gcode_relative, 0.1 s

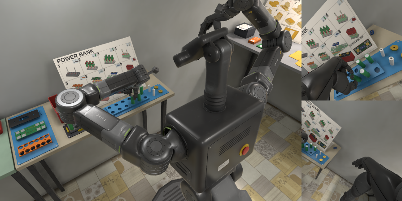R 360 -300 339, 0 0 -100, 100 0 0, 96, tips 15 -12 123, 21 106 124, 4 106 125, -13 107 122, -28 104 102. L 500 55 68, 0 0 -100, -100 -7 0, 12, tips 15 -28 124, 15 -66 125, 7 -44 74, -10 -40 66, -21 -39 60. Base. Camera -220 412 761, 62 -40 -67, -56 -83 -2

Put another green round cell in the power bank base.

T2 G91 G1 X0.0 Y0.6 Z-0.1 A0.0 B0.0 C0.0 S11.0
T2 M100 (thumb) -0.1 -1.6 0.0
T2 M100 (index) 0.6 2.4 0.0
